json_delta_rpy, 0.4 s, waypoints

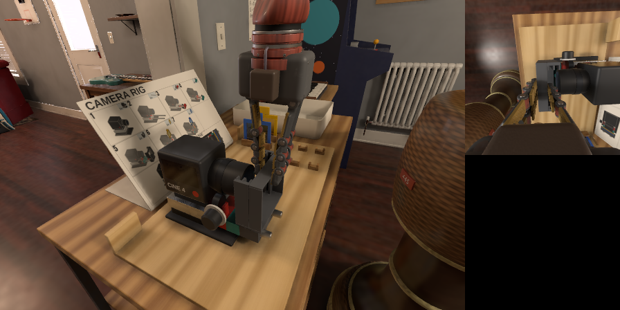R 546 204 182, 2 -1 -100, 94 -33 2, 22. Camera 542 529 394, 17 -85 -50, -98 -17 -6

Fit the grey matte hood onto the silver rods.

{"arm": {"position": {"x": -0.8, "y": 0.4, "z": 0.1}, "rotation": {"roll": 0.0, "pitch": -0.2, "yaw": 0.0}, "grip": 0.26}}
